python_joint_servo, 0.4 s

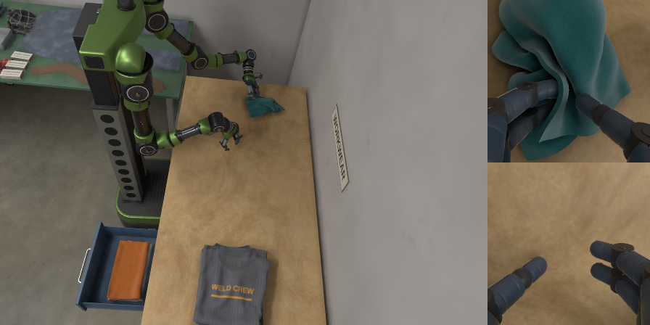R joints -11 -7 120 12 -70 159, 484 -121 934, 11 0 -99, -85 -52 -9, 40, tips 0 -29 145, 12 28 147, -12 28 146. L joints 27 30 51 58 -108 35, 627 312 864, 37 -44 -82, -41 -87 29, 15, tips 0 15 144, 12 -17 146, -12 -17 146. Torso joints 683. Base. Camera 383 -1261 2432, 9 56 -82, 99 -1 10
right.servo_j([-0.196, -0.116, 2.098, 0.216, -1.215, 2.780])
right.gripper.move(0.040)
right.move_thumb(0.000, -0.029, 0.145)
right.move_index(0.012, 0.028, 0.147)
right.move_middle(-0.012, 0.028, 0.146)
left.servo_j([0.473, 0.520, 0.894, 1.019, -1.891, 0.619])
left.gripper.move(0.015)
left.move_thumb(0.000, 0.015, 0.144)
left.move_index(0.012, -0.017, 0.146)
left.move_middle(-0.012, -0.017, 0.146)
torso.move(0.683)
base.move(0.000, 0.000, 0.000)

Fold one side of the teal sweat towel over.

right.move_thumb(0.000, -0.030, 0.145)
right.move_index(0.012, 0.028, 0.146)
left.servo_j([0.480, 0.539, 0.857, 1.011, -1.887, 0.600])
left.gripper.move(0.018)
left.move_thumb(0.000, 0.017, 0.145)
left.move_index(0.012, -0.018, 0.147)
left.move_middle(-0.012, -0.018, 0.147)
